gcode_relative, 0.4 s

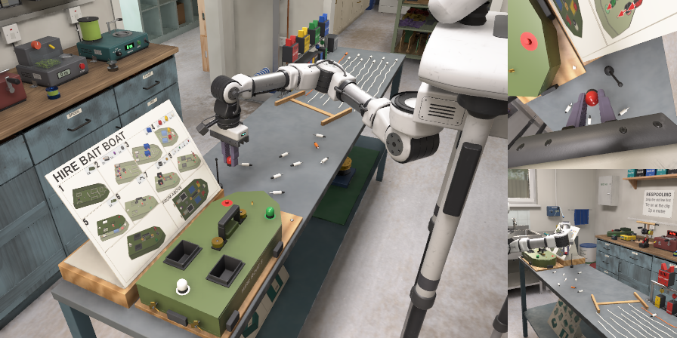R 716 111 127, 0 -1 -100, 97 -24 0, 21. Base. Camera 164 1028 790, 39 -74 -55, -89 -45 -2

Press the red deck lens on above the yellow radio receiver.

G91 G1 X-42.6 Y91.8 Z-4.4 A-0.2 B-0.1 C-0.6 S0.0
